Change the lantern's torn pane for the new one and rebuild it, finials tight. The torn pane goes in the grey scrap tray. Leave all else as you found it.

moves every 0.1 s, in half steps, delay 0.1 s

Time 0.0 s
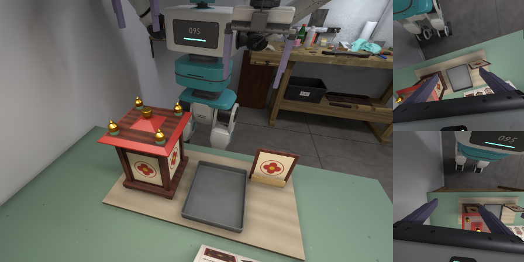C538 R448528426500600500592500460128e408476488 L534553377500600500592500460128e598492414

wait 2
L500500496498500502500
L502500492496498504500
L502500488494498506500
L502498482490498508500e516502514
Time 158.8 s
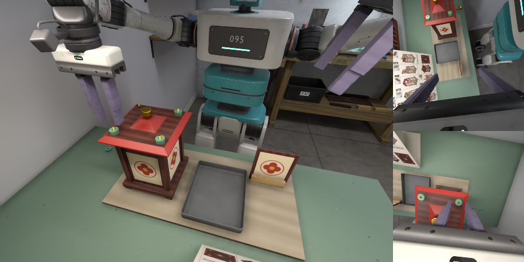C538 R442569349500600500403500525033e428517421 L566538350470595509528500596128e644511374

R500534500
R500522500
R500510500
hold
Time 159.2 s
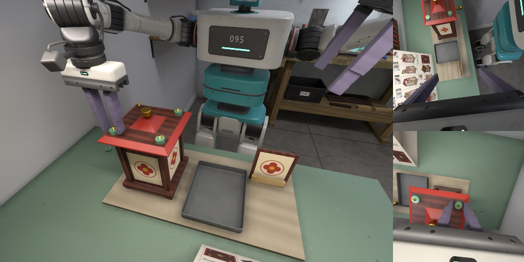C538 R442576349500600500403500525033e427519421 L566538350470595509528500596128e644511374

hold
R500500500500500500484
hold
hold
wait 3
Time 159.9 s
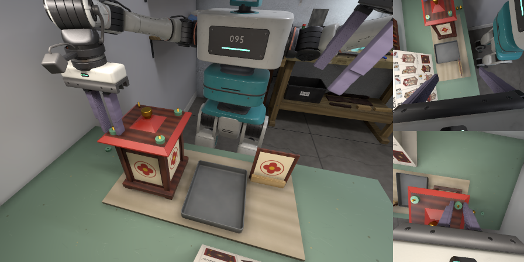C538 R442576349500600500403500525023e427519422 L566538350470595509528500596128e644511374

hold
hold
R500486500
R500472500
R499458503
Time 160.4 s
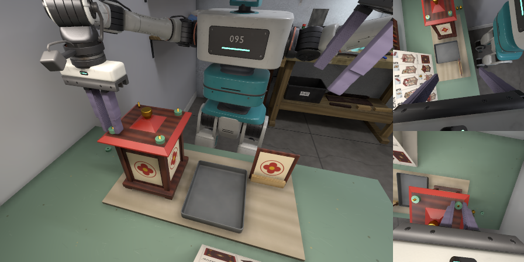C538 R442573349500600500403500525023e428518421 L566538350470595509528500596128e644511374

R493456511
R475478536
R456512562
R444544578
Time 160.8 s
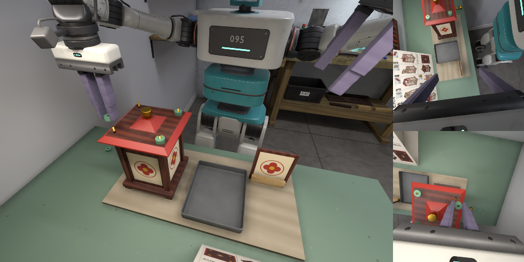C538 R437569356500600499403500525023e422517428 L566538350470595509528500596128e644511374

R441566585
R444580581e449534585
R447588574
R454594570
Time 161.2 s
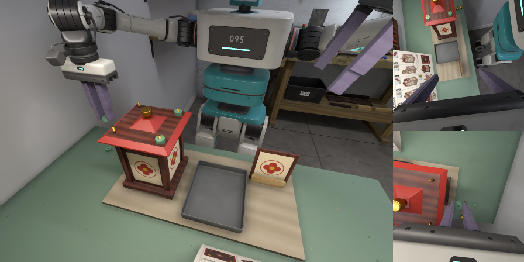C538 R425585373500600500403500525023e411525447 L566538350470595509528500596128e644511374

R454600567
R455600565
R457600564
R457600564
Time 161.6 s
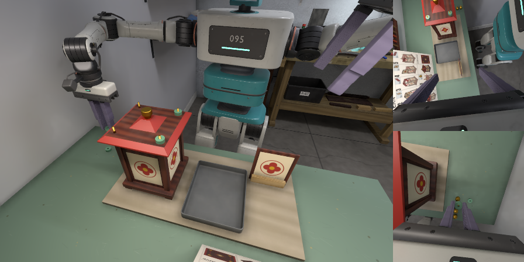C538 R415607388500600500403500525023e406534462 L566538350470595509528500596128e644511374

R456598562
R460596557
R466592548
R478574530e499512514
